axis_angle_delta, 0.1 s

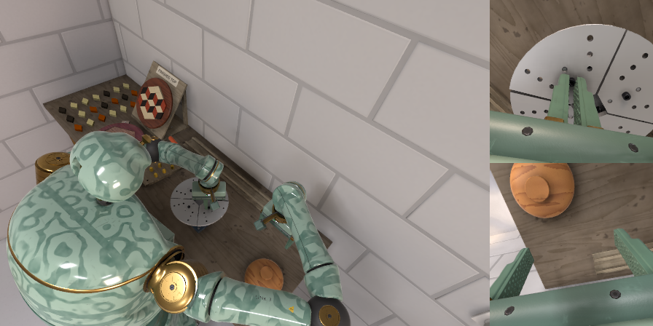R 409 -320 192, 0 0 -100, 13 99 0, 99. L 382 -65 127, 1 0 -100, -65 76 0, 8. Base. Camera -29 -420 992, 58 33 -75, 59 -80 10

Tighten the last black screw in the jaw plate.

right position: 0.0 0.0 0.0
left position: 0.0 -0.1 0.1; rotation: 0.00 0.10 -0.99 5.1; gripper: 0.0
base: 0.0 0.0 0.0
